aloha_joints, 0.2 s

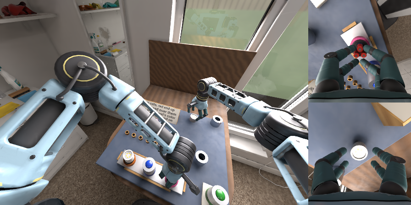R joints 80 22 -90 51 85 -82 -5, 609 -190 68, 0 0 -100, 82 57 0, 57, tips 19 -36 131, 19 37 131, -19 37 131, -19 -37 131. L joints 110 -3 -118 118 -84 56 -112, 259 -47 73, 0 0 -100, -71 71 0, 15, tips 19 16 130, 19 -15 131, -19 -9 128, -19 9 128. Torso joints 712. Base. Camera 136 9 596, 71 9 -69, 13 -99 0
[1.920, -0.045, -2.054, 2.053, -1.459, 0.980, -1.948, 0.14, 0.019, 0.016, 0.130, 0.019, -0.015, 0.131, -0.019, -0.009, 0.128, -0.019, 0.009, 0.128, 1.402, 0.387, -1.564, 0.897, 1.481, -1.426, -0.092, 0.51, 0.019, -0.036, 0.131, 0.019, 0.037, 0.131, -0.019, 0.037, 0.131, -0.019, -0.037, 0.131, 0.712, 0.000, 0.000, 0.000]

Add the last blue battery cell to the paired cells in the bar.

[1.944, 0.010, -2.008, 2.010, -1.381, 1.037, -2.030, 0.44, 0.019, 0.033, 0.130, 0.019, -0.033, 0.131, -0.019, -0.031, 0.130, -0.019, 0.031, 0.130, 1.402, 0.386, -1.565, 0.896, 1.481, -1.426, -0.093, 0.51, 0.019, -0.037, 0.130, 0.019, 0.037, 0.131, -0.019, 0.037, 0.131, -0.019, -0.036, 0.131, 0.712, 0.000, 0.000, 0.000]
